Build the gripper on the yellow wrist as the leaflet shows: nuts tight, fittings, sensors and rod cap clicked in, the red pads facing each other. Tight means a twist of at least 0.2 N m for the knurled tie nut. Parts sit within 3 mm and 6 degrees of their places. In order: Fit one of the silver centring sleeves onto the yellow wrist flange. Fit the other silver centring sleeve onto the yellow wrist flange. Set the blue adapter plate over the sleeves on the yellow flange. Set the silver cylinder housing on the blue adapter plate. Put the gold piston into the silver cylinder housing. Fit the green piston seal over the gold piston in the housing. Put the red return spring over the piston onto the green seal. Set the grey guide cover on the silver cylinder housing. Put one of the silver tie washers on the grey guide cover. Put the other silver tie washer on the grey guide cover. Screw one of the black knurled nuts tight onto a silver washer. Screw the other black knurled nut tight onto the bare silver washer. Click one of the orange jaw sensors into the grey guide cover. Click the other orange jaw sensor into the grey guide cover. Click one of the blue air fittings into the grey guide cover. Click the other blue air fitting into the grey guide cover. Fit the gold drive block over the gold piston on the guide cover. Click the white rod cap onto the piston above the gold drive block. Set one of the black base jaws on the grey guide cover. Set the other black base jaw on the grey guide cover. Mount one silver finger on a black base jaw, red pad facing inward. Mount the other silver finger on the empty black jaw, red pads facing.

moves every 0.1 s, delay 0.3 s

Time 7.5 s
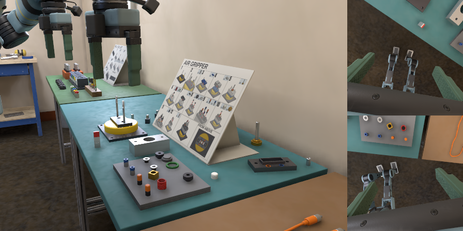C516 R472527395499600499572500430110e460481320 L412523484500600500572500430110e356502523

hold
R500497500 L500496500
R500489500e495486499 L499488499e499490498
R499479499501500499500e492475498 L499480499501500499500e498481497
R499474499e492469498 L499474499e497476496
R499476500e494470500 L500476500e498477495
R501480501e495471501 L501480501e497479496
R501488501e497474501 L501489501e496484497
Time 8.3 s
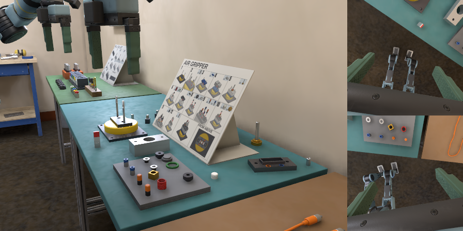C516 R471519395500600500572500430110e457472319 L411515483501600501572500430110e355495521

R501497501499500501500 L501497501499500501500
hold
hold
L500497500
hold
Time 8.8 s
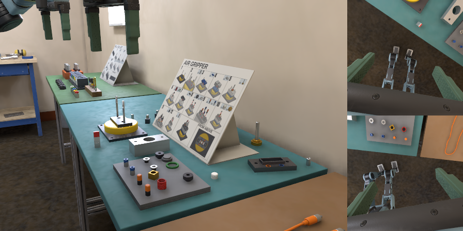C516 R472514395499600499572500430110e456461320 L412510484499600500572500430110e354488520

hold
L500500500 B507501500
B519504501
B533506501
B544508502
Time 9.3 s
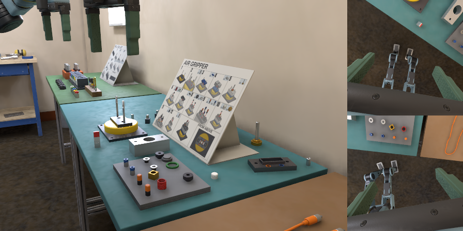C516 R472513395499600499572500430110e456461320 L412509484500600500572500430110e354489520

B553510502
B558511502
B560511502
B558511502
B554510502
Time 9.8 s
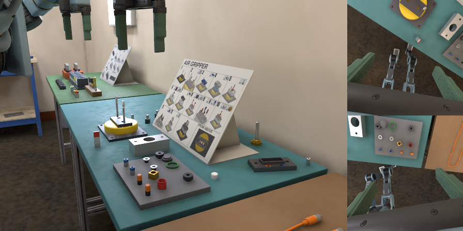C516 R486513418499600500572500431110e471462343 L426509506500600500572500431110e368489542

B547508502
B536506502
B524504501
B510502500
hold
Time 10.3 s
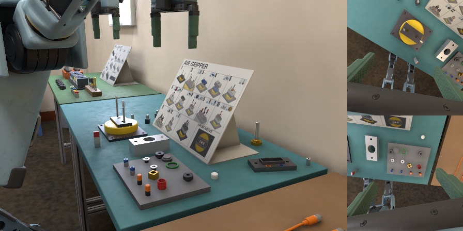C516 R501514442499600499573500431110e485461364 L440510529499600500573500431110e380489562

hold
hold
hold
hold
hold
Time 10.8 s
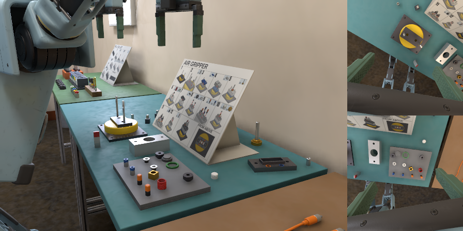C516 R503513444499600500573500431110e488461369 L442509532500600500573500431110e383488567

hold
hold
hold
L502510506500499500460e495500503
L504521512500497500460e489499506
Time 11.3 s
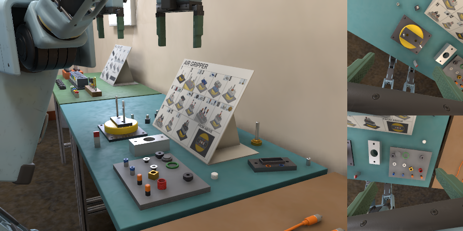C516 R503513444499600499573500431110e488461369 L442509532500600500573500431110e384489568

L506532518500495500460e484498508
L507539522500493500460e483498508
L507544525500491500460e489509508
L508543526500490499462e492516508
L508545526500490499500
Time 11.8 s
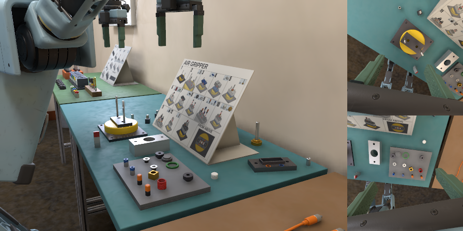C516 R503513444499600499573500431110e488461369 L444520538499600500577501436069e380488570

L508544525500490499500
L508545525500489500500
L508545525500489500500
L508545525501489500500
L508545525501489499500
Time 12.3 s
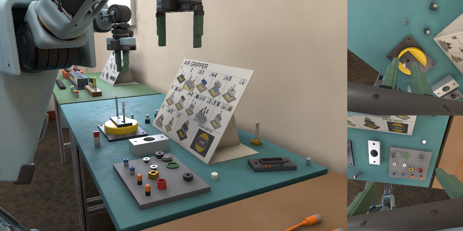C516 R503513444499600499573500431110e488462369 L448545552500600499587500451024e375497574

L508545522500491499500
L506546520500492500500
L504544513500493500500
L502540507500495499500
L501530502
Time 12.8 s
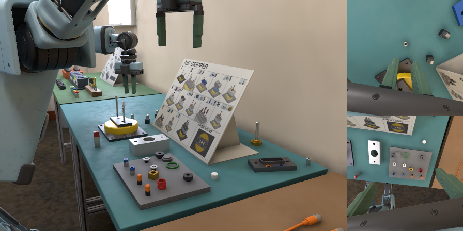C516 R503513444499600499573500431110e488462369 L452570565499600499595500469024e376510574

L500520500501499500500
L500510500
hold
hold
hold
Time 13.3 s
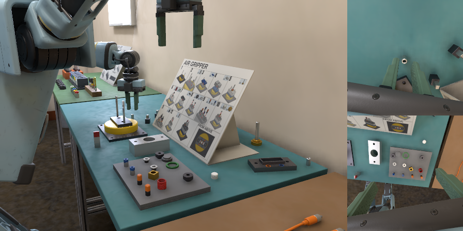C516 R503513444499600499573500431110e488462369 L453587568499600500597501476024e378520573

L500507498
L499515496
L499516497
L500511499
L500506499
hold
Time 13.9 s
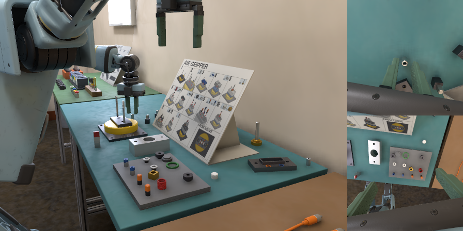C516 R503513444499600499573500431110e488462369 L453591567499600500597501476024e378522573

hold
hold
L500500501500500500476
hold
hold
hold
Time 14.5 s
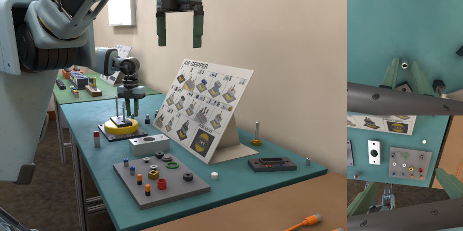C516 R503513444499600499573500431110e488462369 L453594567500600500597500476022e378523572

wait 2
L500495500
L500487500
L504477495500497500500
L510468488499494500500
L520467478500492500500
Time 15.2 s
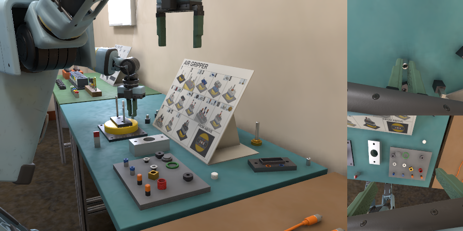C516 R503513444499600499573500431110e488462369 L453593567500600500597501476011e378523572

L529476469500489500500
L530481461500487500500
L524481456500486500500
L507480458500486499500
L485479460500486499500
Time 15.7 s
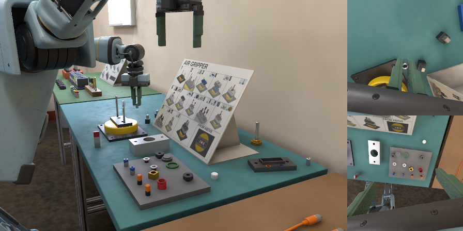C516 R503513444499600499573500431110e488461369 L461578558500600500599500488011e386517569

L467481466499487500500
L457485471499488500500
L460498478499489501500
L471518485499491501500
L484528491499494501500
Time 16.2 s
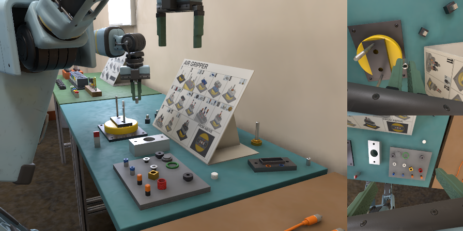C516 R503513444499600499573500431110e488462369 L460567536501600500599499514011e390512567

L494525497
L499516500
L500507500
hold
L500500500
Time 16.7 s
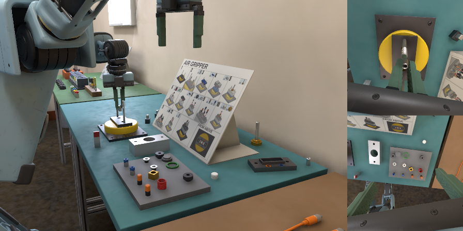C516 R503513444499600499573500431110e489462369 L447575528500600500596500528011e383517571

hold
L498504503
L494511508
L493513509500499500500
L496511505
L499508501
